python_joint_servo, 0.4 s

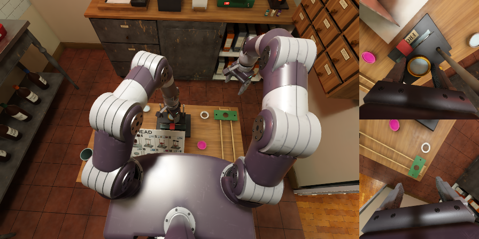R joints 7 29 34 66 0 51 45, 523 -243 312, -1 1 -100, 79 61 0, 83. L joints -18 45 36 81 0 17 -33, 433 65 132, 0 0 -100, 79 61 0, 67. Torso joints 838. Base. Head 3 63. Camera 7 2 934, 45 2 -89, 5 -100 0
right.servo_j([0.117, 0.500, 0.601, 1.154, 0.007, 0.889, 0.794])
right.gripper.move(0.083)
left.servo_j([-0.323, 0.790, 0.622, 1.420, -0.009, 0.304, -0.585])
left.gripper.move(0.067)
torso.move(0.838)
base.move(0.000, 0.000, 0.000)
head.move(0.051, 1.099)

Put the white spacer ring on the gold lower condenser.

right.servo_j([0.095, 0.522, 0.622, 1.156, -0.004, 0.844, 0.823])
right.gripper.move(0.076)
left.servo_j([-0.324, 0.734, 0.617, 1.458, -0.007, 0.329, -0.586])
head.move(0.050, 1.097)
